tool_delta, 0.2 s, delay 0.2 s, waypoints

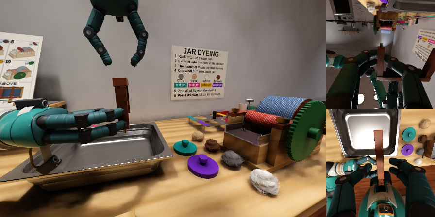R -91 -57 270, 4 100 1, 96 -4 26, 38, tips 0 -28 145, 12 27 147, -12 27 147. L -84 58 206, 96 -5 26, -26 -1 97, 9, tips 0 14 145, 12 -13 146, -12 -13 146. Base. Head -17 12. Camera 1089, 0 20 98, 100 0 0

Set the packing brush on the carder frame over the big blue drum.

R502499540501500500500t500500500i500499500m500500500 L500500500500501500491t500471484i500526487m500526486 B499500500
